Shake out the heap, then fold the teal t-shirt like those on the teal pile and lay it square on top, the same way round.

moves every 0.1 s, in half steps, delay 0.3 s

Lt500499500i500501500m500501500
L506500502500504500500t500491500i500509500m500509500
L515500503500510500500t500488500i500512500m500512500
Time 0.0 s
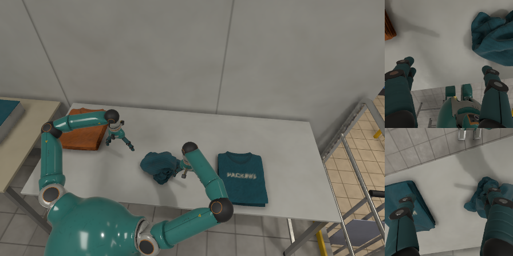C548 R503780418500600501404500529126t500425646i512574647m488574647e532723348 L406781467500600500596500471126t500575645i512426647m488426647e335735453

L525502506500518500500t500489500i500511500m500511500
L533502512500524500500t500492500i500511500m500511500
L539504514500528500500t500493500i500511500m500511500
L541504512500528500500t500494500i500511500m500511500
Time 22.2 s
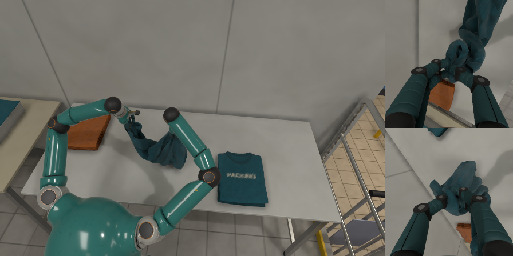C548 R491737460514589544450544426000t500499645i512510649m488518643e523718381 L424738474514589543504543410000t500508645i512495647m488497646e349717446

L497494500
hold
hold
hold
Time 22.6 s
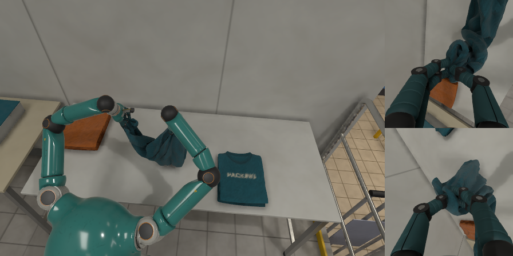C548 R490731459515587547450548428000t500499645i512510649m488518643e522717381 L422731473516587547504547412000t500508645i512495647m488497646e347716445

hold
hold
hold
hold
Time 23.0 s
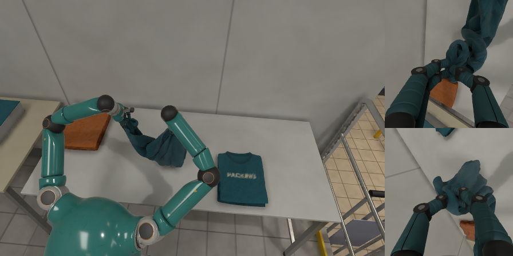C548 R491731459515587547450548428000t500499645i512510649m488518643e522717381 L422731473515587547504547412000t500508645i512495647m488497646e347716445

hold
hold
hold
hold
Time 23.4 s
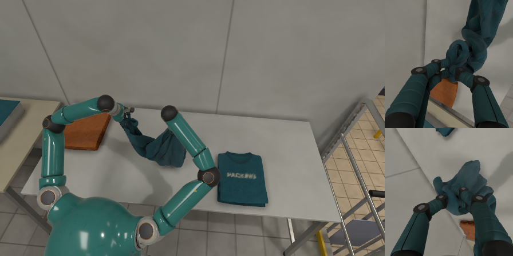C548 R491731459515587547450548428000t500499645i512510649m488518643e522717381 L422731473515587547504547412000t500508645i512495647m488497646e347716445

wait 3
R505488496503498500500 L490490497503500500500
R509476491504496501500 L478478494506500499500
R513466485507494500500 L465464490507502497500
R517458483508492499500 L458456487508502496500e461484482
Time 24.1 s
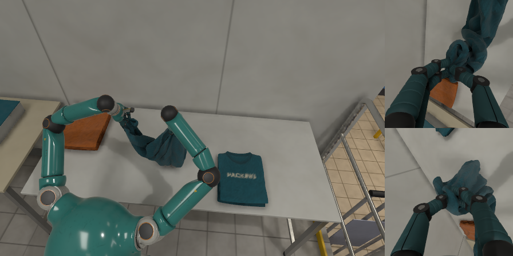C548 R491731459515587548451548428000t500499645i512510649m488518643e522717381 L422731473515587547504547412000t500508645i512495647m488497646e347716445

R519454484508492499500 L453454486508502496500
R518456486508492499500e504490478 L455456487507502497500
R521456485508492499500e505490476 L454456489508502499500
R519456484508492499500 L455454487508504499500
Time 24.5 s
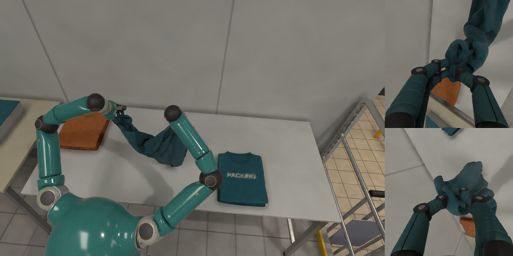C548 R494722456513583554455553428000t500499645i512510649m488518643e524716376 L412722470518583552505552415000t500508645i512495647m488497646e339713441

R519454484508492499500 L455454487508504499500
R521456485508492499500 L455456487507502497500
R519456484508492499500 L455456487508502496500
R519456484508492499500 L455456487510502497500
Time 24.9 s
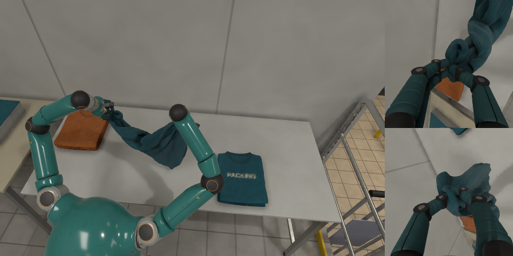C548 R498713453510580559460557429000t500499645i512510649m488518643e525715372 L404713468521580556503557418000t500508645i512495647m488497646e333711439

R518454486508492499500 L455454487508502499500
R519454484508492499500 L455456487508502499500
R521456485508492499500 L455456487510502497500
R518458486508492499500 L457458488507502497500
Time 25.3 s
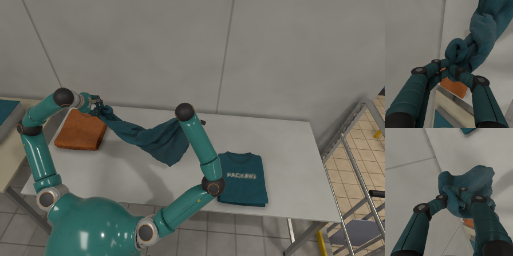C548 R503702449507576565465563430000t500499645i512510649m488518643e526713369 L392702465524575561503562422000t500508645i512495647m488497646e326710434

R514464488507494497500e498490486 L463462490506502499500
R511472491506496499500 L473472493506502499500
R506486495 L485486497
hold
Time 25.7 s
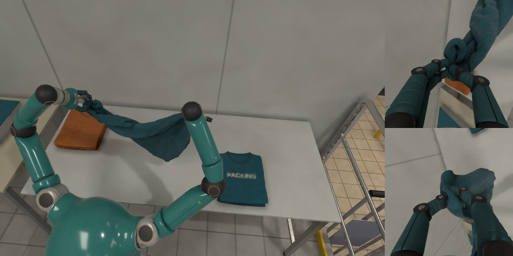C548 R506694446504572569470567432000t500499645i512510649m488518643e525712368 L384694462526572564503566425000t500508645i512495647m488497646e322709431

hold
hold
hold
hold
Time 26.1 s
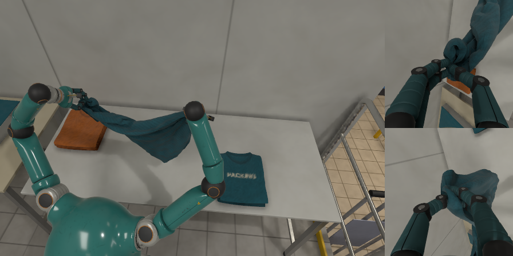C548 R507691445503571571471568433000t500499645i512510649m488518643e525711366 L381691462527571566503567426000t500508645i512495647m488497646e320708430

hold
hold
hold
hold
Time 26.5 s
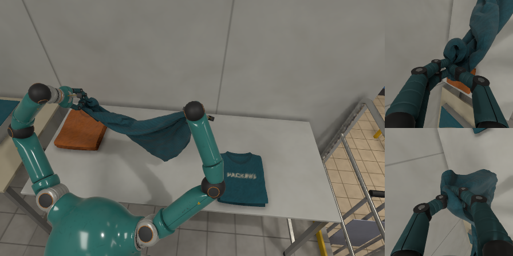C548 R507691445503571571471568433000t500499645i512510649m488518643e525711366 L381691462527571566503567426000t500508645i512495647m488497646e320708430

hold
hold
hold
R500498500
